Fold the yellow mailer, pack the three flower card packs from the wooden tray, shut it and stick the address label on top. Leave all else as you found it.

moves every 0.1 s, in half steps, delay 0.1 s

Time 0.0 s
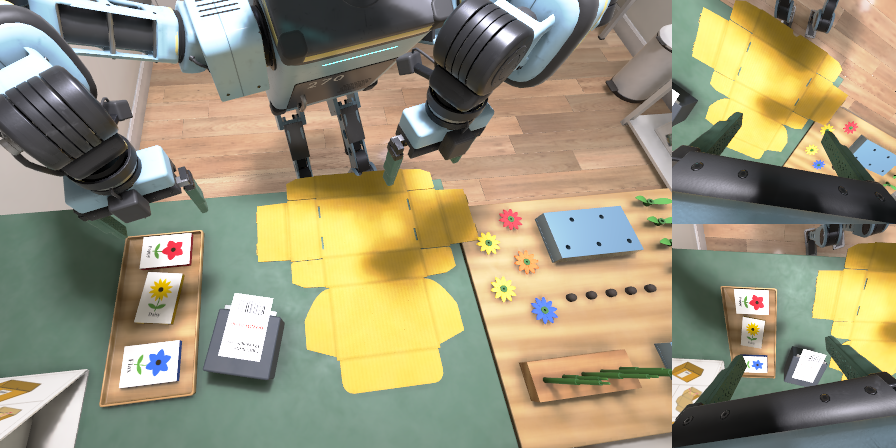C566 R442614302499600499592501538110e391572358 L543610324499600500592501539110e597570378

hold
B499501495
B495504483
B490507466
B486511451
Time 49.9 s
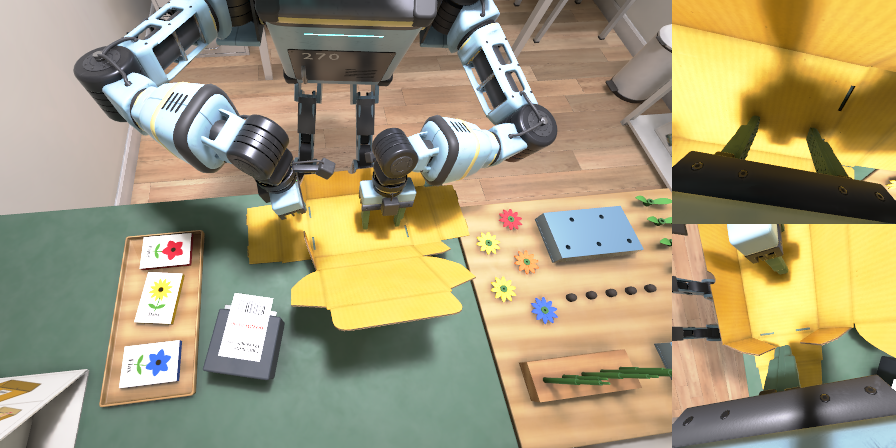C566 R494650325523597503524497403000e414606361 L537676329503598478599500512066e609633364

R558546504502500491500
R540536503502500491500
R521516499
R486468492498500506500
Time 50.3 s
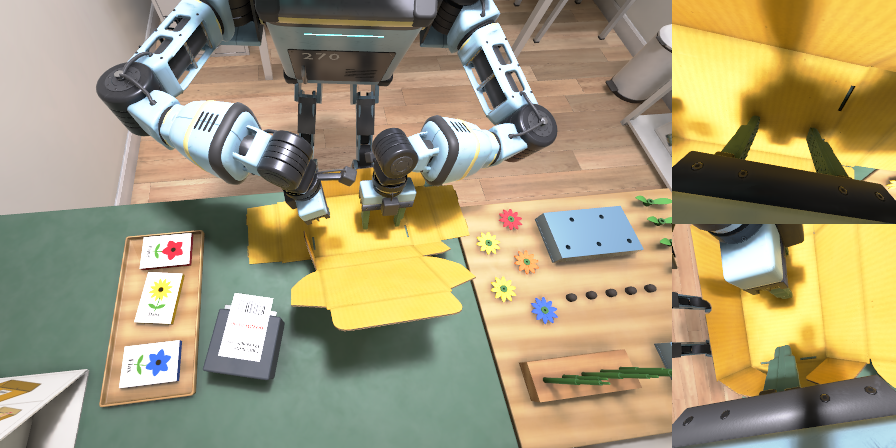C566 R505658327529595505524497403000e420612359 L537676329503598478599500512066e609633364

R460422487497500518500
R460392489497500523500e508420503
R478392493498500522500e523416503
R492432494499500514500e522446502
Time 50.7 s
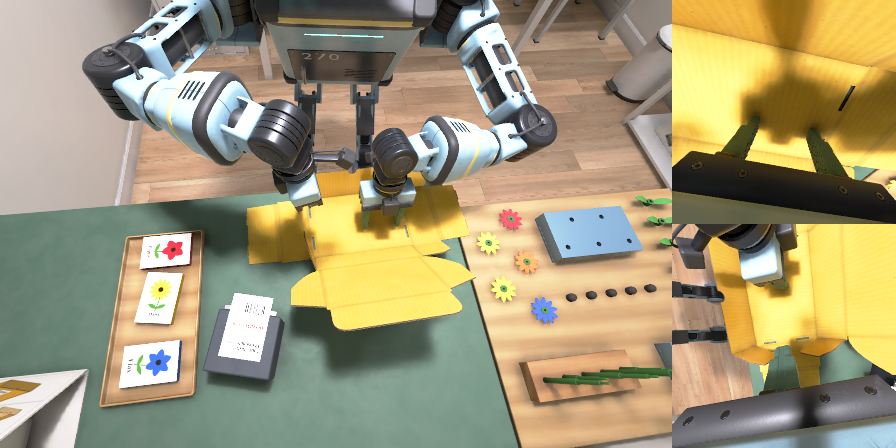C566 R499640326518598502524498403000e421602359 L537676329503598478599500512066e609634364

Re510482500
hold
R499504494
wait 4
R448528485499500507500
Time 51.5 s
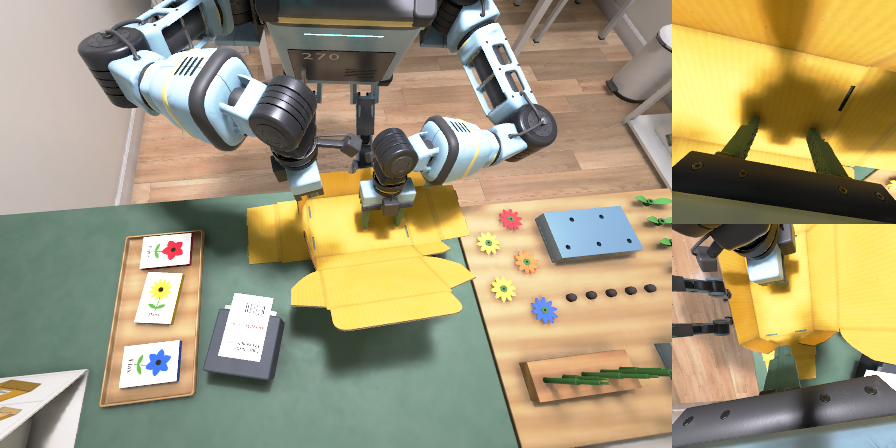C566 R498634326514599502524499403000e424595359 L537676329503598478599500512066e609634364

R394552476497500513500
R371564474498500516500
R377568476498500516500
R393582478499500512500
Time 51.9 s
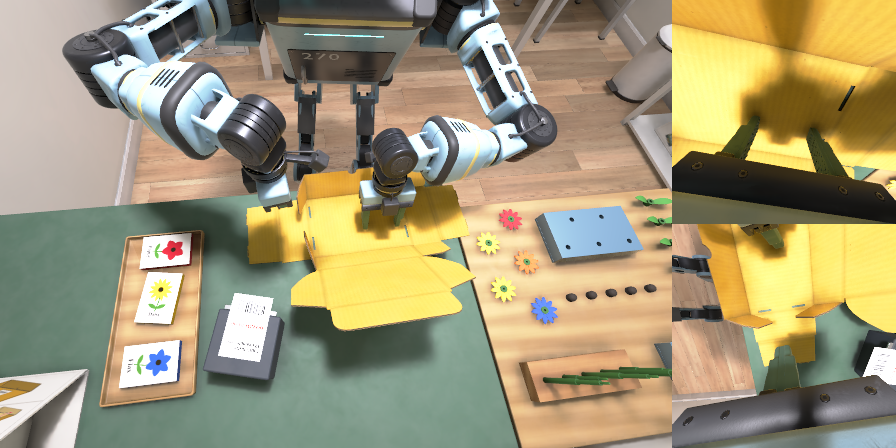C566 R481643323506600500524499403000e413599363 L537676329503598478599500512066e609634364

R408594479
R419608483500500503500e452542529
R431610485
R462584491
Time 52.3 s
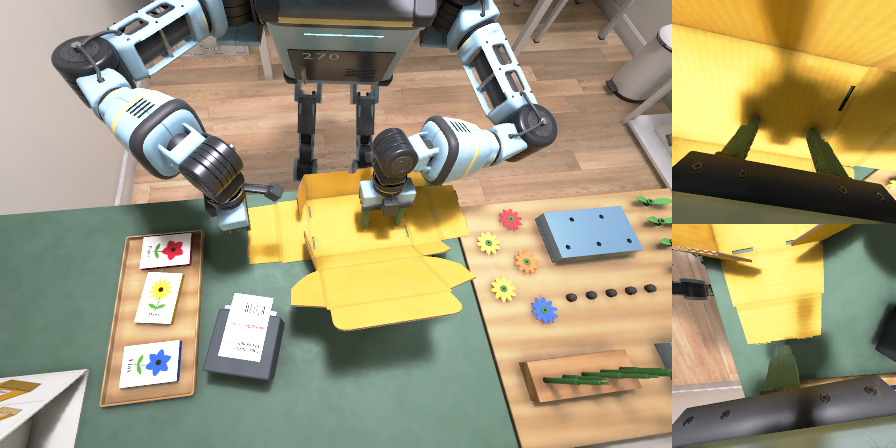C566 R460662319500600500524499403000e401608369 L537676329503598478599500512066e609633364

R489556494
R510534497
R514526498
R520514498
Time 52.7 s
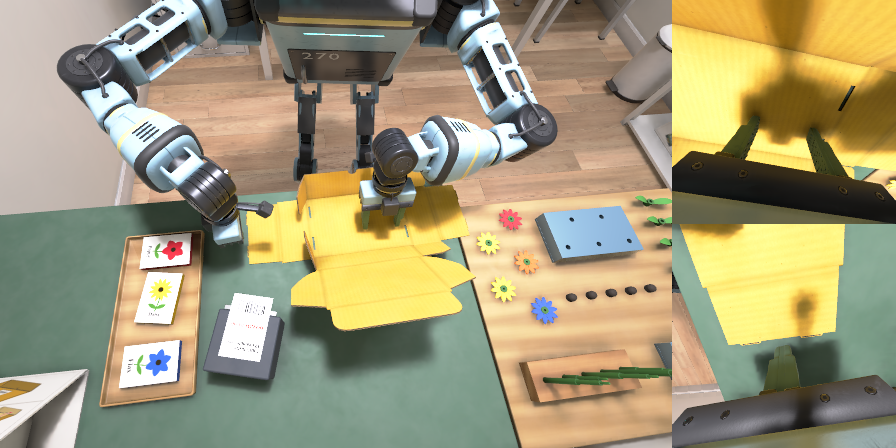C566 R455675319500600499524499403000e399614371 L537676329503598478599500512066e609633364

R524508498
R521508499
hold
hold
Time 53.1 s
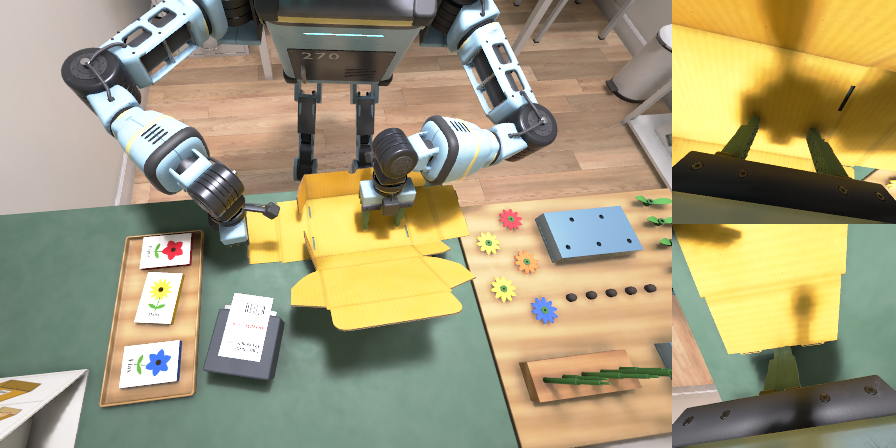C566 R457676319499600499524499403000e400614370 L537676329503598478599500512066e609633364

R514500498
R516494499
R516488499
R517484498
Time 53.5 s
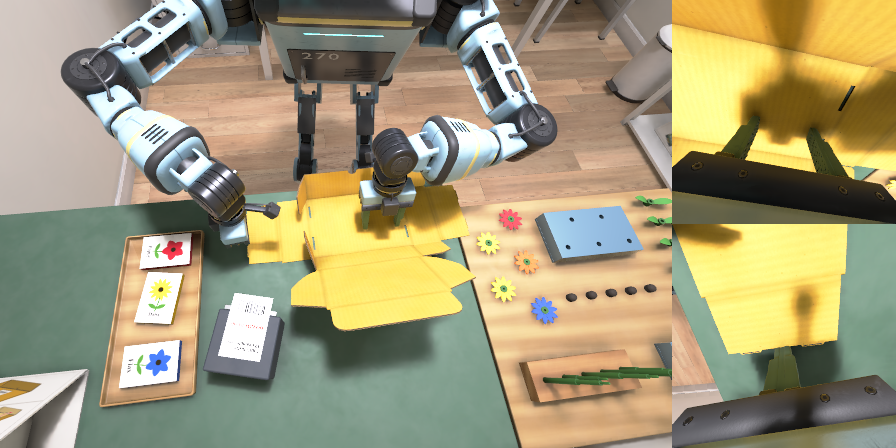C566 R457675319498600499524500403000e401614369 L537676329503598478599500512066e609633364

R517482498
R517478498
R518474499
R518470499
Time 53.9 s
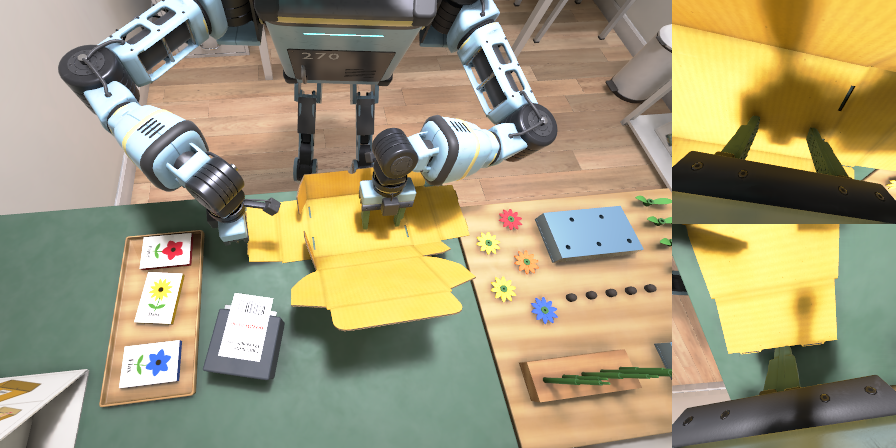C566 R458671319498600499524500403000e401612369 L537676329503598478599500512066e609633364

R521470499
R524470498
R534456501
R543442503501500496500e519470489
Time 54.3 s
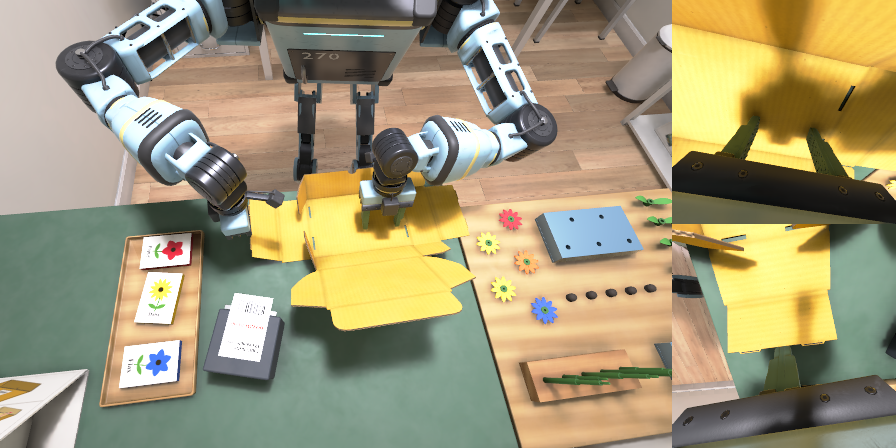C566 R461664319499600499524500403000e402610368 L537676329503598478599500512066e609633364

R556438506503500490500e523470487
R564444506505500484500e521476489
R571456507505500481500
R575470508503500480500
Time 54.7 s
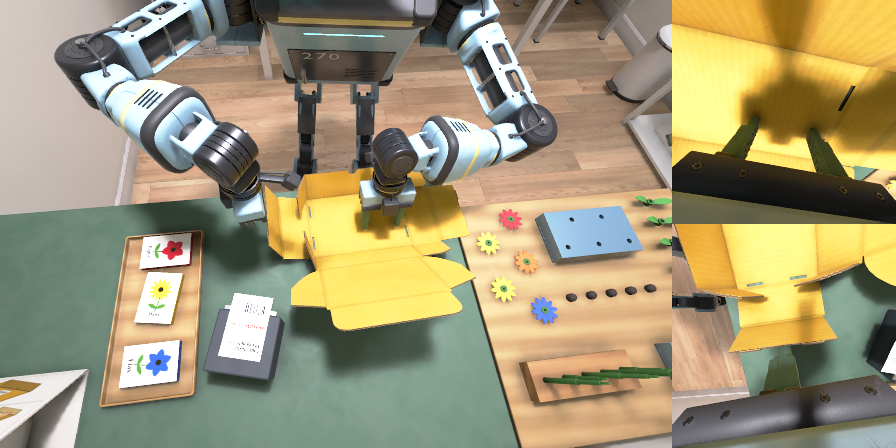C566 R473651321507600501524499403000e406604366 L537676329503598478599500512066e609633364

R581488510503500480500
R584502509505500481500
R582520508503500482500
R576532506503500487500
